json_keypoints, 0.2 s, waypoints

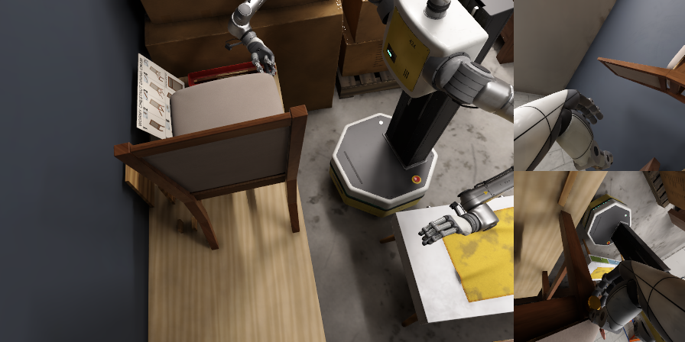R 561 -215 401, 15 99 0, -68 11 -72, 17, tips 16 32 134, 26 68 136, 6 62 134, -11 46 60. L 313 578 345, 96 12 -27, -28 12 -95, 59, tips 12 -13 134, 25 -89 135, 6 -89 135, -11 -89 131. Base. Camera 825 748 1598, -6 -44 -90, -93 34 -10
{"right": {"points": [542.2, -333.6, 401.1, 573.1, -216.9, 414.4, 548.2, -213.1, 387.9], "thumb": [15.6, 32.0, 133.7], "index": [26.3, 68.2, 135.6], "middle": [6.4, 61.6, 133.8], "ring": [-11.0, 46.3, 60.0]}, "left": {"points": [198.1, 562.6, 377.2, 301.6, 582.4, 307.4, 323.9, 572.7, 383.0], "thumb": [12.4, -13.2, 134.2], "index": [24.9, -88.9, 135.5], "middle": [6.4, -88.7, 135.4], "ring": [-11.3, -89.5, 131.5]}, "base": [0.0, 0.0, 0.000]}

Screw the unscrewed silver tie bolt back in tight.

{"right": {"points": [545.9, -333.0, 397.4, 577.5, -216.6, 410.9, 552.6, -212.5, 384.4], "thumb": [15.6, 31.1, 133.7], "index": [26.3, 69.2, 135.6], "middle": [6.9, 62.1, 133.8], "ring": [-11.0, 45.5, 60.6]}, "left": {"points": [199.1, 562.6, 377.1, 302.5, 582.4, 307.1, 325.0, 572.7, 382.9], "thumb": [12.8, -12.9, 134.4], "index": [24.9, -89.1, 135.5], "middle": [6.3, -88.5, 135.4], "ring": [-11.3, -89.6, 130.9]}, "base": [0.1, 0.0, 0.000]}
